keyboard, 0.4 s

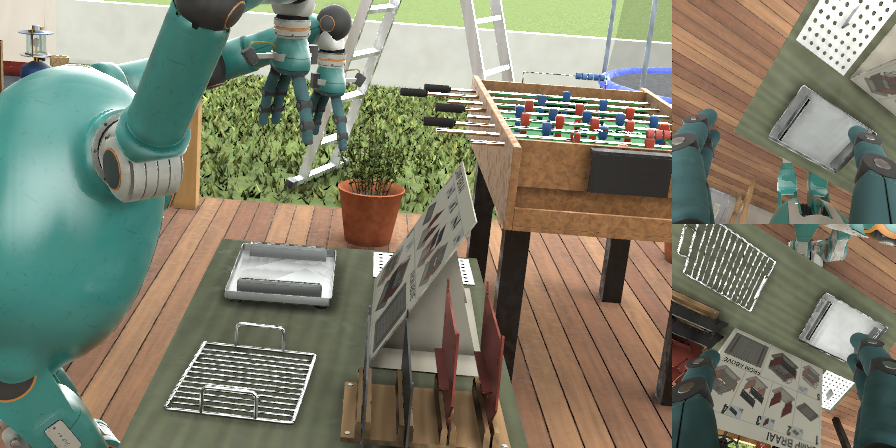R -57 341 1680, 1 100 2, -47 -1 88, 126, tips 0 -75 146, 12 74 147, -12 74 147. L 10 445 2113, 0 100 0, 46 0 -89, 126, tips 0 75 145, 12 -74 147, -12 -74 147. Base. Camera 708, 2 29 96, 100 -7 0

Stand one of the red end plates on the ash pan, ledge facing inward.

R> d39 r26 s22 i4 q2 l3
